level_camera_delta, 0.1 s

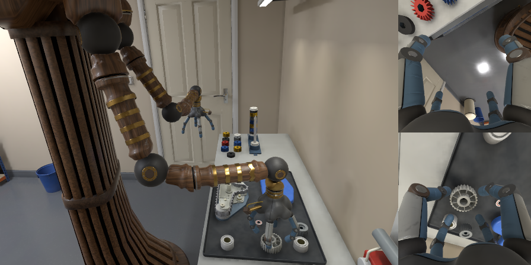R 232 715 720, 0 100 0, 43 0 90, 92, tips 0 -56 179, 56 0 179, 0 56 179, -56 0 179. L -46 631 1651, 0 100 0, 17 0 -99, 195, tips 0 110 179, 110 0 179, 0 -110 179, -110 0 179. Base. Camera 775, -2 37 93, 100 6 0

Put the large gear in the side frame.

R499516498500500500491t500505500i495500500m500495500r505500500 L500500500500500500500 B500500500
